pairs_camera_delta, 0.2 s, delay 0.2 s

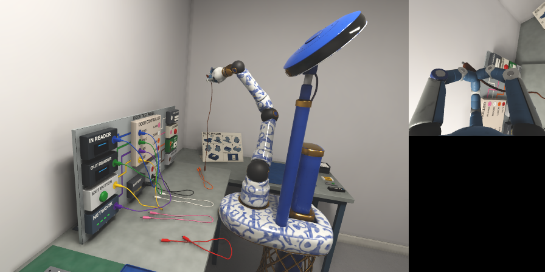R 31 -366 1379, -61 4 79, 8 100 1, 1, tips 0 -8 130, 9 2 134, -8 2 134. Base. Camera 663, 8 -97 -24

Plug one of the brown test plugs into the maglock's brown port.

position x=+2 y=-22 z=-5 rotation rx=+0.4 ry=+0.1 rz=+0.2 grip=+10 thumb thumb_x=+0 thumb_y=+12 thumb_z=-9 index index_x=-24 index_y=-11 index_z=-23 middle middle_x=+24 middle_y=-11 middle_z=-23 | base forward=+0 left=+0 turn_left=+0.0
